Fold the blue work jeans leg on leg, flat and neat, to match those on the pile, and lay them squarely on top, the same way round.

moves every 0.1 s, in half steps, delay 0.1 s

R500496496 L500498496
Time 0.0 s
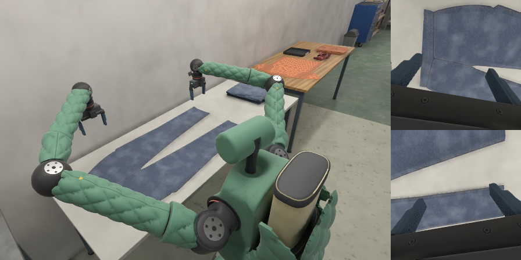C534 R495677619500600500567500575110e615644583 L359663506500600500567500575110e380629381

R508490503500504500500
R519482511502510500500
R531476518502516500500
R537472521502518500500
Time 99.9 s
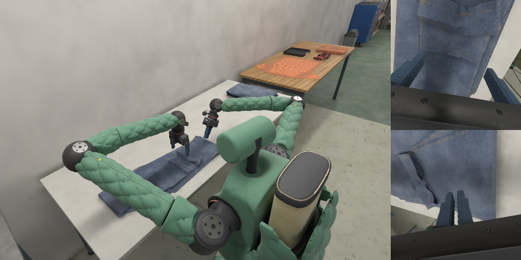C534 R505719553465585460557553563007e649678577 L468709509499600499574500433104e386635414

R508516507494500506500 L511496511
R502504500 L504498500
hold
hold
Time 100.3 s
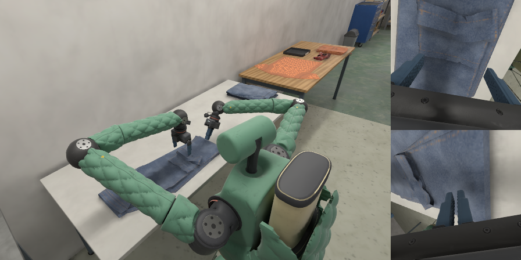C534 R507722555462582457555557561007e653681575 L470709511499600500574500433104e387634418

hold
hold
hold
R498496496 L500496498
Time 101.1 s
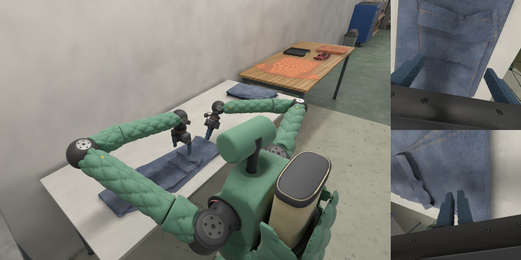C534 R506722554462582457555557561007e653681575 L470709511499600500574500433104e387634418

R500506496 L528500526
R500510498 L539504539
R500512498 L541508543e530504562
R500514496 L541512543e534506564
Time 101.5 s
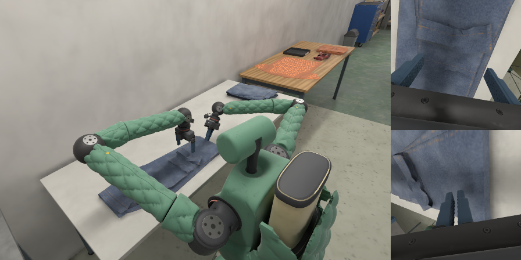C534 R506724554462582457555557561007e653681575 L476710518499600500574500433104e391635425

R500514496 L543514543e534510564
R498514496 L541518541e532518562
R498514496 L539524541e532522562
R500514496 L536532537e528526558
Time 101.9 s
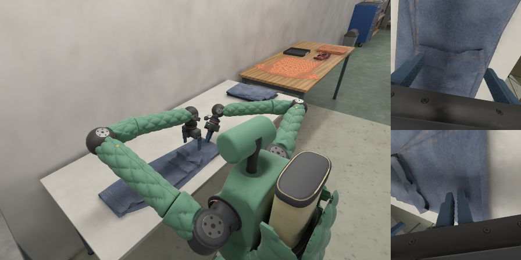C534 R506728554462582457555557561007e653682575 L485714528499600499574500433104e398635438

R500512498 L532538530e524528552
R500510498 L524538524e521528546
R498508496 L519532519e515528537
L511516509e510516523
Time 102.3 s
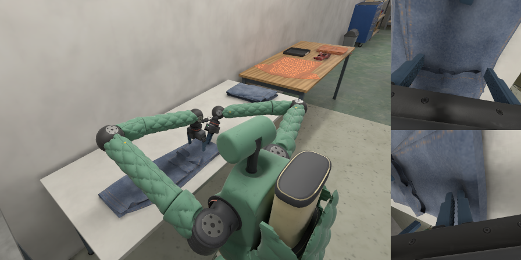C534 R506731554462582457555557561007e653682575 L491722535499600499574500433104e403639448

hold
hold
hold
L500498498
R500500498
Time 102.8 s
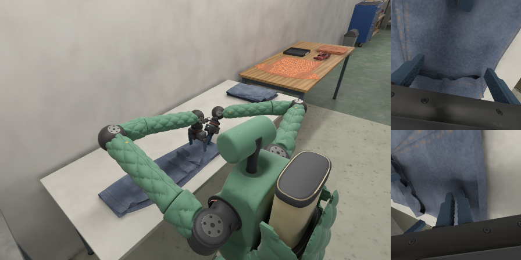C534 R506732554462582457555557561007e653682575 L492723535499600500574500433104e404640450

R500504498
R500506496
R498506496
R498506496
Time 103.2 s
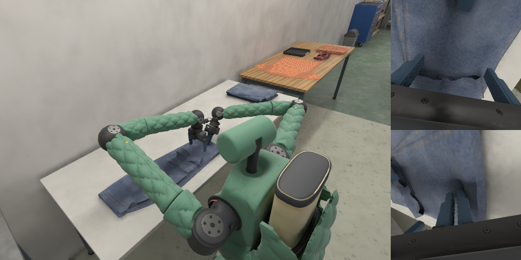C534 R506733554462582457555557561007e653683575 L492724536499600500574500433104e404640450

hold
R500500496
hold
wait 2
L500512498
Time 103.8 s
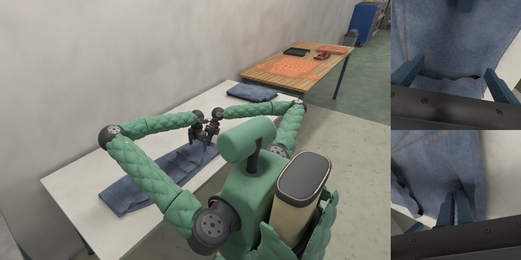C534 R506734554462582457555557561007e652683575 L492724535499600500574500433104e404640450

R498500496 L500526498
L500532498
L500528496
L498526496
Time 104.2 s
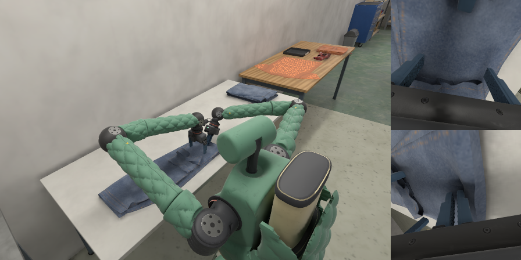C534 R506734554462582457555557561007e652683575 L492728536499600500574500433104e404643451

L496522494
L491516487
L483510479e489508491
L480504475e487504485
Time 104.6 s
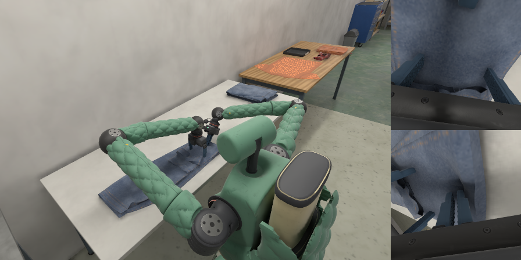C534 R506734554462582457555557561007e652683575 L491734535499600500574500433104e402646451

L480500475e485504483
R498502496 L480498477
L480496477
R500500496 L480498475
